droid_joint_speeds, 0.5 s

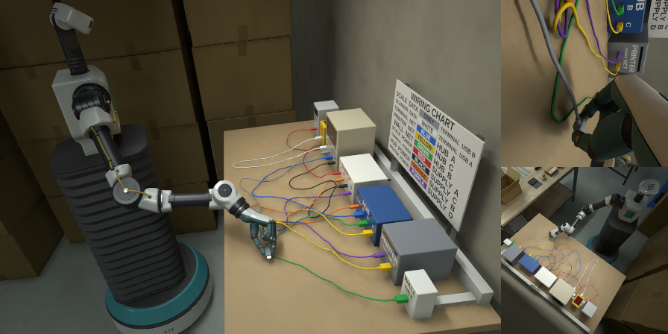R joints 6 46 72 -5 -47 9, 418 -704 870, -17 -70 -70, 97 -24 1, 2, tips 15 35 124, 16 60 126, 7 44 64, -9 41 58, -21 41 52. Torso joints 370. Base. Camera 176 -1424 1658, 25 81 -53, 93 -35 -10

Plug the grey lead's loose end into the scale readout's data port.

[0.02, -0.12, 0.47, 0.17, -0.12, -0.49, 1.00, -0.004, -0.024, 0.012, -0.005, 0.022, 0.014, 0.000, 0.000, 0.000, -0.001, 0.005, -0.004, -0.001, 0.002, -0.002, 0.000, 0.000, 0.000, 0.000]
